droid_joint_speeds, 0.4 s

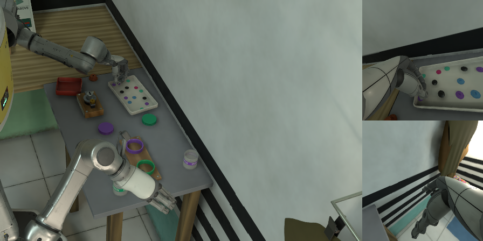R joints 17 37 -26 136 9 -97 94, 570 -240 1014, 32 38 -87, 77 -64 0, 104, tips 9 -10 133, 25 112 135, 7 113 135, -11 113 131. L joints -14 49 -14 118 6 -70 89, 462 500 821, 17 -13 -98, -61 -79 0, 0, tips 19 -44 121, 20 -58 122, 7 -47 75, -11 -43 67. Torso joints 788. Camera 454 -1177 2162, 12 73 -67, 99 -6 12

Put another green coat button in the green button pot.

[0.00, 0.00, 0.00, 0.00, 0.00, 0.00, 0.00, 0.00, 0.000, 0.000, 0.000, 0.000, 0.000, 0.000, 0.000, 0.000, 0.000, 0.000, 0.000, 0.000, 0.00, 0.07, 0.08, 0.15, 0.11, -0.14, -0.02, 1.00, 0.000, 0.001, 0.003, 0.000, -0.002, 0.002, 0.001, 0.001, 0.010, 0.000, 0.000, 0.014, -0.001]
